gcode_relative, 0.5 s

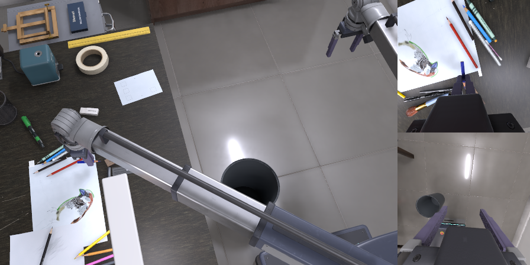R 793 -169 800, 0 0 -100, 0 -100 0, 80. L 596 752 800, 0 0 -100, 98 -20 0, 7. Camera 37 544 1928, 45 -11 -89, -25 -97 -1

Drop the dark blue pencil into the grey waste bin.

T1 G91 G1 X0.0 Y0.1 Z0.0
T2 G91 G1 X-7.0 Y-115.6 Z0.6 A0.0 B0.1 C-8.9 S4.1
